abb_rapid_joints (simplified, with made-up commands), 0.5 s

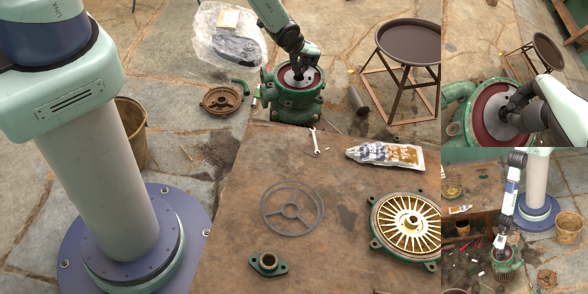R joints -5 109 1 38 15 -3 -17, 683 76 323, -4 -2 -100, 99 10 -4, 0, tips 13 37 124, 23 53 124, 6 51 124, -10 42 58, -22 41 52. Camera -54 -648 1187, 32 55 -77, 82 -57 -6
MoveAbsJ [-5.0,109.3,1.0,38.3,14.5,-2.5,-16.6], v10, fine, tool0;
g_MoveTo 0.2;
Set_thumb [13.0,36.8,124.4];
Set_index [22.9,52.7,123.6];
Set_middle [6.0,51.4,123.5];
Set_ring [-10.0,42.0,57.8];
Set_little [-21.7,41.2,52.3];

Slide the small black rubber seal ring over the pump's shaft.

MoveAbsJ [1.0,112.4,11.7,36.5,5.2,-2.2,-19.2], v100, fine, tool0;
g_MoveTo 0.0;
Set_thumb [15.9,43.9,122.4];
Set_index [22.9,52.8,124.6];
Set_middle [6.0,53.4,124.5];
Set_ring [-10.0,42.9,56.5];
Set_little [-21.0,41.0,52.3];
